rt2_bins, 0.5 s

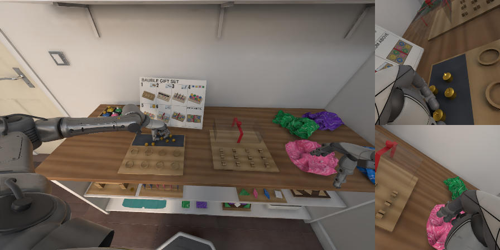R 478 -401 958, 0 0 -100, 100 0 0, 104, tips 9 -10 133, 25 112 135, 6 113 135, -11 113 131. L 580 289 814, 0 0 -100, -62 78 0, 10, tips 17 -32 122, 18 -69 124, 7 -47 80, -11 -44 71. Base. Head 14 42. Camera 135 20 1371, 72 18 -67, 24 -97 0

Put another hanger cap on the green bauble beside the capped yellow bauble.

0 128 128 128 128 128 128 0 128 128 128 128 128 128 128 128 128 128 128 128 128 128 128 128 128 128 251 128 125 127 129 130 127 128 128 128 128 128 128 128 128 128 128 128
